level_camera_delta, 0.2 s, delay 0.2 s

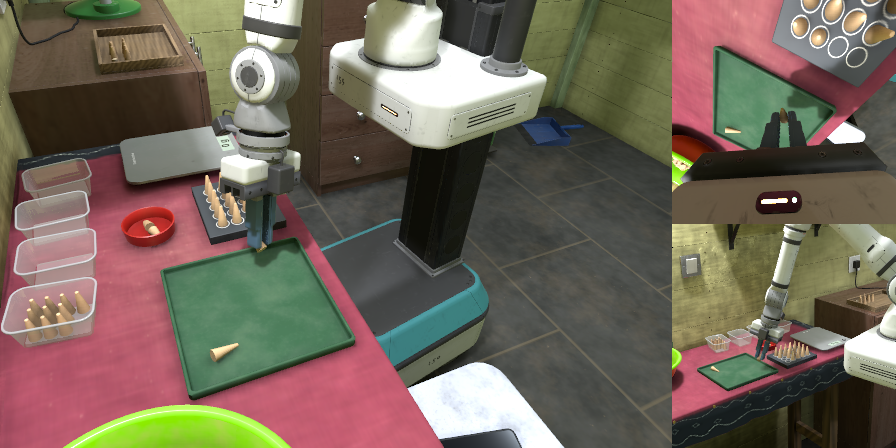R -91 449 531, -5 96 -28, 59 26 77, 11. Base. Camera 506, 2 62 78, 100 -4 0

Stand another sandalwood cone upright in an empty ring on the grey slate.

R511504562551480564498 B500500500
